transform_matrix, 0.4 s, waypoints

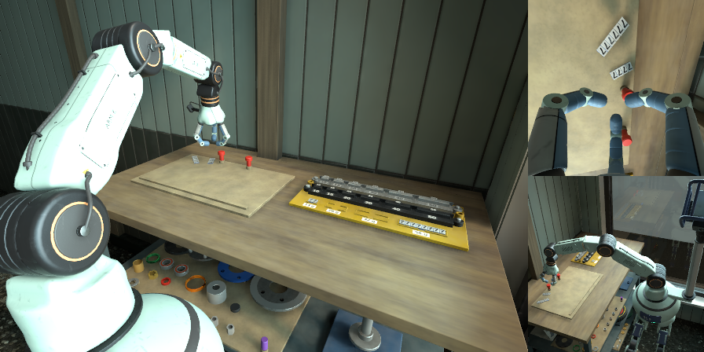R 170 -651 92, 11 -16 -98, -52 -85 8, 29, tips 0 -22 133, 19 11 133, -19 11 133. Base. Camera -477 170 414, 43 -81 -40, -88 -47 0
matrix: 0.849 -0.515 0.113 0.170 -0.497 -0.853 -0.156 -0.651 0.177 0.077 -0.981 0.092; gripper: 0.029; thumb: 0.000 -0.022 0.133; index: 0.019 0.011 0.133; middle: -0.019 0.011 0.133
base: 0.000 0.000 0.000

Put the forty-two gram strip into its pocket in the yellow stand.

matrix: 0.950 -0.261 0.170 0.264 -0.234 -0.958 -0.163 -0.665 0.206 0.115 -0.972 0.065
